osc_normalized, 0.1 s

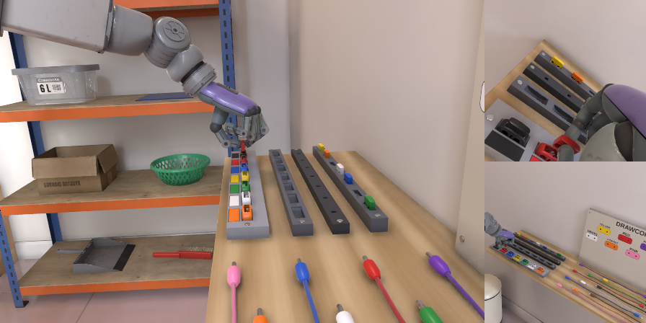R 585 419 38, 3 1 -100, 99 16 3, 0, tips 18 40 103, 19 59 104, 6 34 77, -8 30 69, -17 31 62. Base. Camera 740 -242 212, -22 94 -28, 98 21 -5

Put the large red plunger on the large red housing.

[-0.002, 0.004, -0.016, 0.000, 0.000, 0.000, 1.00, 0.000, 0.000, 0.000, 0.000, 0.000, 0.000, 0.000, 0.000, 0.000, 0.000, 0.000, 0.000, 0.000, 0.000, 0.000, 0.000, 0.000, 0.000]
